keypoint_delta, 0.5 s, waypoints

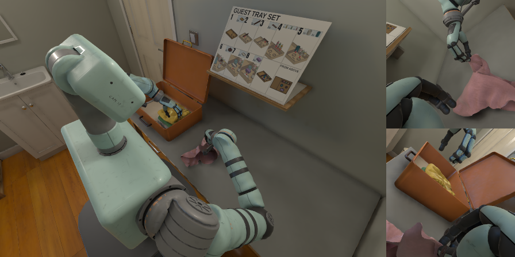R 31 680 558, -6 98 20, -31 -21 93, 0, tips 14 36 102, 19 48 105, 4 44 104. L -145 619 697, 13 99 -4, -96 14 25, 45, tips 13 -11 105, 18 -68 106, 4 -68 105. Base. Camera 836, -5 72 69, 100 7 0

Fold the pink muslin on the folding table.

R515428501495497518497493518t500512495i498488495m500497498 L500500500496501501504499499t501500500i500500500m500500500
